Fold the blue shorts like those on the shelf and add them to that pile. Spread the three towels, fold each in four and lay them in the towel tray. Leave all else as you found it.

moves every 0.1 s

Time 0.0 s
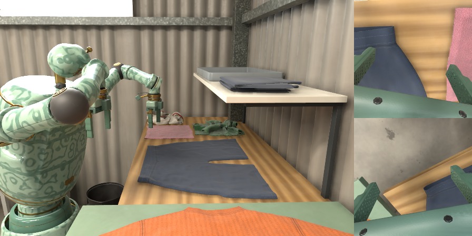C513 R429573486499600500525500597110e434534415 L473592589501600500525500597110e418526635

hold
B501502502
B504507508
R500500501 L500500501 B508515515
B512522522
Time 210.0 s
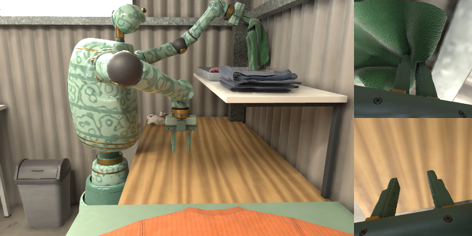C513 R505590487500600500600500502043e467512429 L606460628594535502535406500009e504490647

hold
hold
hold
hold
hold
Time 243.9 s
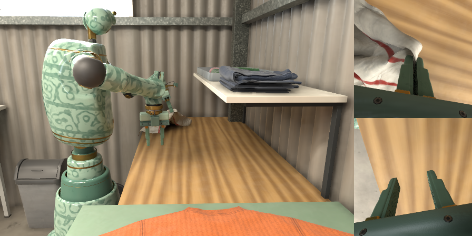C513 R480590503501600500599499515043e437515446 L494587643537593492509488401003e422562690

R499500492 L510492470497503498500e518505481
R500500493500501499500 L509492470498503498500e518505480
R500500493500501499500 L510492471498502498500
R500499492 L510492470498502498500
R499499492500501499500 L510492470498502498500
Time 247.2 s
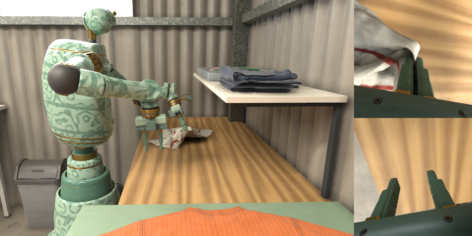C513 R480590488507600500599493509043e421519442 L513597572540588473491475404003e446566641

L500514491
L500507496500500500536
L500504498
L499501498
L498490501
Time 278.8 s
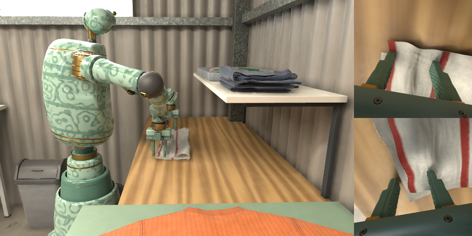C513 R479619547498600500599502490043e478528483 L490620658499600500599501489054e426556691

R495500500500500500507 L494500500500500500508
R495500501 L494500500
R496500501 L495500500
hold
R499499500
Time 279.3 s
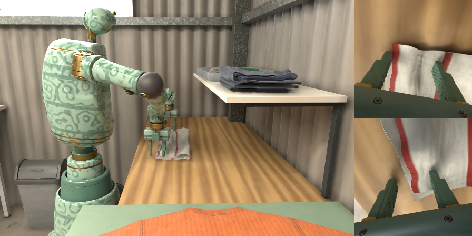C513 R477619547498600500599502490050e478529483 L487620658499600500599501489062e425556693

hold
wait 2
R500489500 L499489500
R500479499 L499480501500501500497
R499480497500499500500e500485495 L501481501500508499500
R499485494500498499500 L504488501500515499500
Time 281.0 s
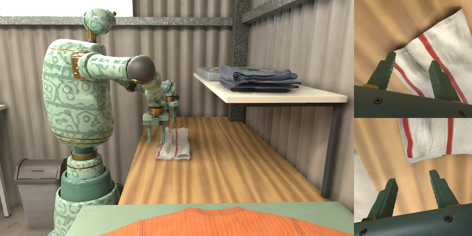C513 R478599537501600500600499502050e471514471 L493607660508600498565493424052e424553696

R500487490500497499500 L504500501500517497500
R501487490500497499500 L505499501501517496500
R500487489500497499500 L505499501501517496500
R500487489500497499500 L504500501500517497497
R500487490500496499500 L503500501500517497500
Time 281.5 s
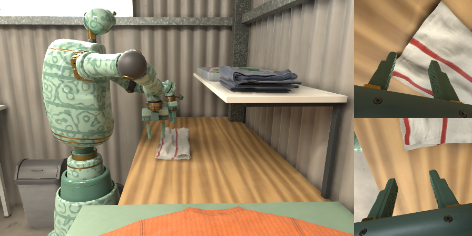C513 R478591531503600501600497508050e465510464 L495607661512599495536491407049e423554696

R500487490500496500500 L504500502501517496500
R501487490500497499500 L504499502501517496500
R501488490500497499500 L504499501501516497497
R500488489499497499500 L504499501500516497500
R500488490499497499500 L504500501500516497500
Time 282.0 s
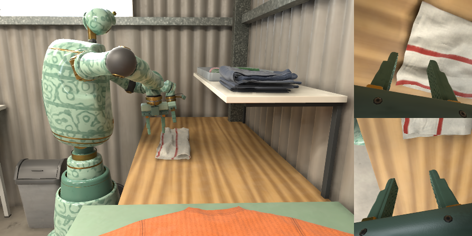C513 R479584526505600501599495514050e458508458 L498607661516598492504491401046e422554696

R500492494 L502500501500510498500
hold
L500499500
hold
hold
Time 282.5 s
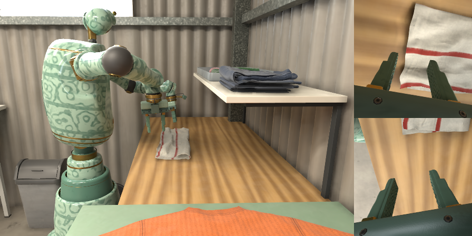C513 R479582524505600501599495516050e456508457 L498607662517598490495491401046e422554696

L499500502 B500499499
L497500504 B500498498
L496499506 B501496497
L495499509500499500500 B501494496
L494500511 B501492495
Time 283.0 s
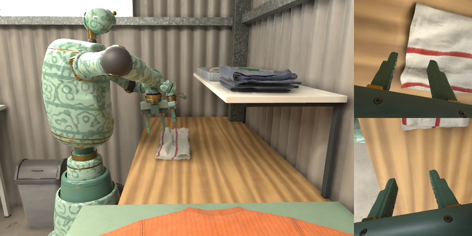C513 R479582522505600500599495515050e456508454 L498607662517598490495491401046e422554696

L493500513500499500500 B501491493
L492499516501498500500 B501490492
L491499518501498500500 B501489492
L490500520500498500500 B501487491
L490500521500498500500 B501486490
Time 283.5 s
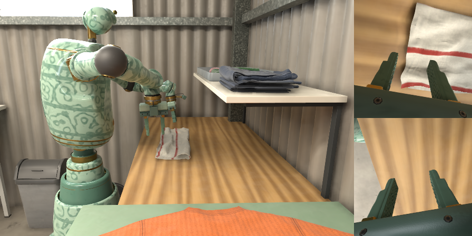C513 R479582512505600500599495512050e454508446 L498607662517598491495491400046e421551693

L489499522500498500500 B502486489
L488499523500498500500 B502485489
L488500525500497500500 B502484488
L488500524500497500500 B502484488
L488499524500498500500 B502484488
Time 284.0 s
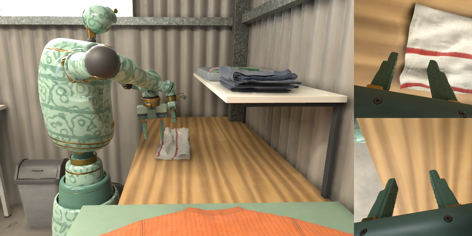C513 R479583499505600500600495507050e450508435 L498607662517598491495491400046e420547690

L487500525500498500500 B501484488
L488499525500497500500 B501485488
L488499524 B502485489
L489500523500498500500 B502485489
L490500521500498500500 B501486490
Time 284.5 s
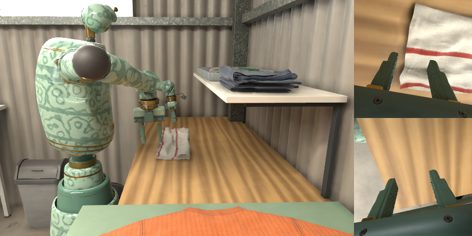C513 R478583487505600500600495503050e446508424 L498607662517598490495491401046e419541685

L490499520500498500500 B501487490
L490499519500498500500 B502488491
L492500516500498500500 B502489492
L493500514 B501491493
L494500512500499500500 B500492494
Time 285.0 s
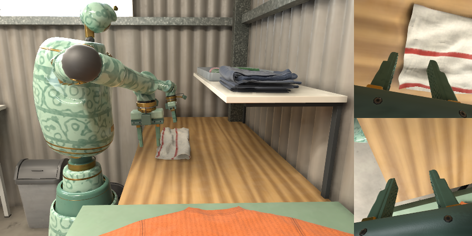C513 R477583479505600500600495500050e443508416 L498607661517598491495491401046e419536680

L495499510500499500500 B500494495
L496499507 B501495497
L498500505 B501497498
hold
L499500501
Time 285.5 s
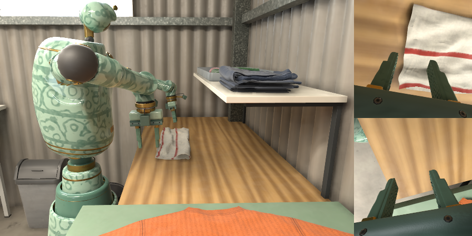C513 R476583476505600500600495499050e442508413 L498607661517598491495491401046e420534678

hold
hold
hold
L500509501501499503503
L500519502501499507504
L501523502502499508500
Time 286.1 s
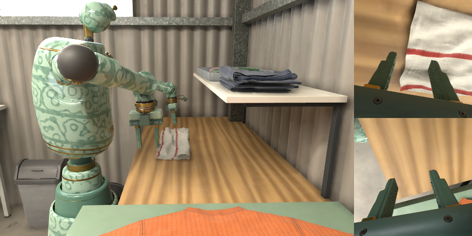C513 R476582476505600500600495499050e442508413 L498611662512599491496492400050e422538677

L501522502502499507500
L500518501501499504500
L500513500
L499507500
hold
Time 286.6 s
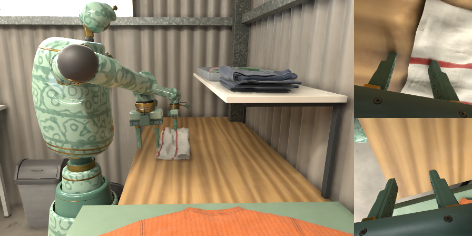C513 R476582476505600500600495499050e442508413 L498620662505600493498493400050e426544673

hold
L500501499500500500493
L500501497499500500487
L500501495
L500500495498500500493
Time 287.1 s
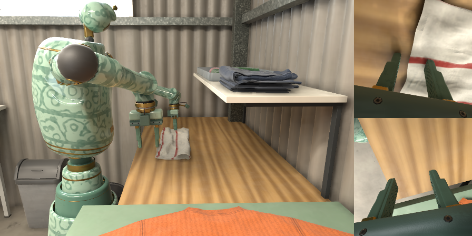C513 R476582476505600500600495499050e442508413 L498620662505600493498493400038e426544673

L499500494497500500500
L500500495497500500493
L500500495
L500500495497500500493
L500500495496500500500
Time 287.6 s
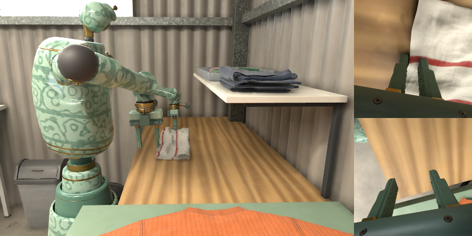C513 R476582476505600500600495499050e442508413 L498620660505599489498490401017e426544673

L500500496496500500493
L500500495495501500500
L500499496494501500495
L500499496491500500495
L500501497490500500495
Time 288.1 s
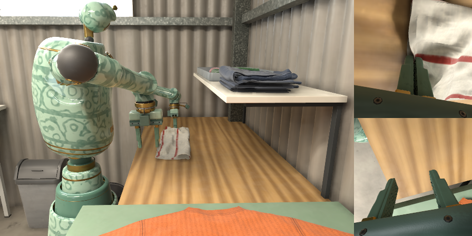C513 R476583476505600500600495499050e442508413 L498620657505597478497478403002e426545673

L500500498493500500500
hold
hold
L500500500
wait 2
L499492498
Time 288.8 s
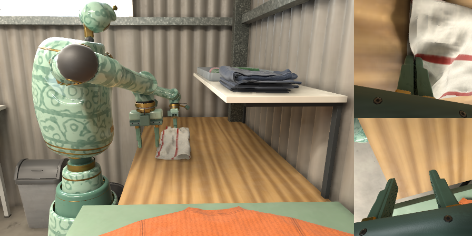C513 R476582476505600500600495499050e442508413 L498620657505596472497472404002e426545673

L499483497501500500500
L499480495
L499481493501500499500
L499481492
L499483494501500499500
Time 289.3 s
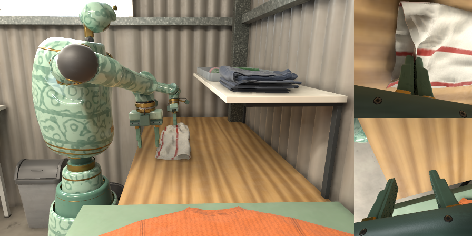C513 R476583476505600500600495499050e442508413 L498610654506596474497474404002e424540675

L499490496
hold
L500499500
hold
hold
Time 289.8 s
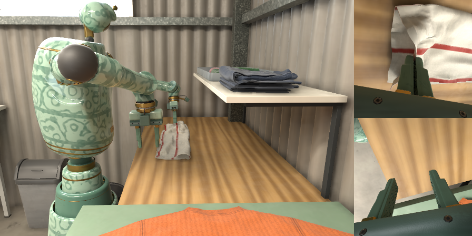C513 R476583476505600500600495499050e442508413 L498607653507596474497474403002e424539676

hold
L500508503503500501500
L500517507506500502500
L501520508507500502500
L500518507507500502500
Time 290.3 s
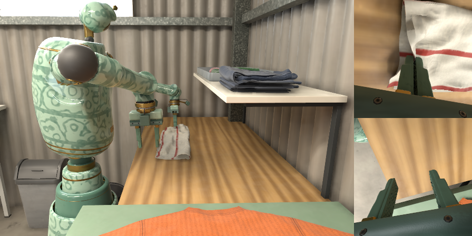C513 R476583476505600500600495499050e442508413 L498614656504598482497482402002e426542674

L500514505507499502500
L500510503507499501516
L500505501506500501500
L500501501505500500516
L500500501504500500500
